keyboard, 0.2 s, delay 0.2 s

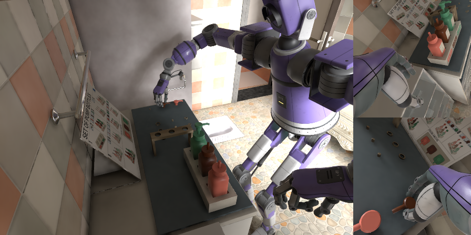R -112 640 1063, 0 100 0, -55 0 -83, 25, tips 15 24 124, 24 64 126, 6 64 126, -10 40 66. L 246 430 263, 0 100 0, 92 0 -40, 50, tips 15 -14 124, 23 -79 125, 6 -80 125, -10 -40 66. Base. Camera 1497, -3 57 82, 100 5 0

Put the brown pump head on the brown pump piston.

R> x17 thumb 1 7 -2 index 0 -4 -1 middle 0 -3 -1 ring 0 0 -1 L> x1
